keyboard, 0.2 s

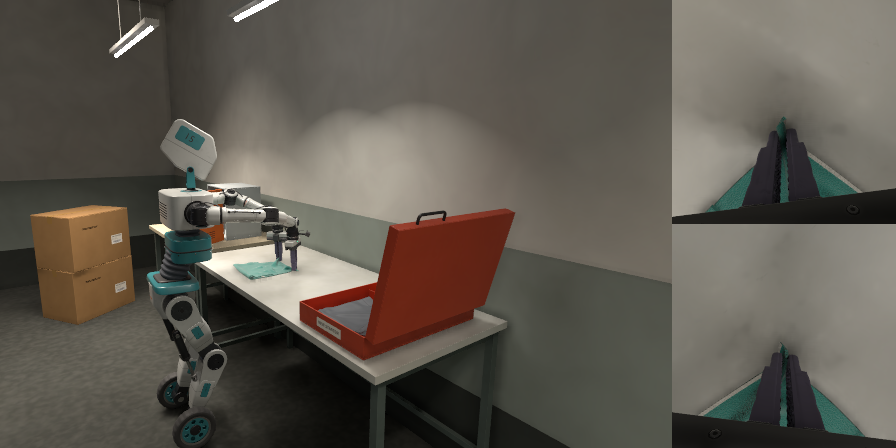R -226 692 2292, 3 100 2, -25 3 -97, 7. L -335 693 2483, 3 100 2, 97 -2 -23, 8. Base. Camera 1512, 0 19 98, 100 -1 0

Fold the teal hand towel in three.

R> a5 r9 w1 i1 l2 L> a1 r9 s1 i1 l2
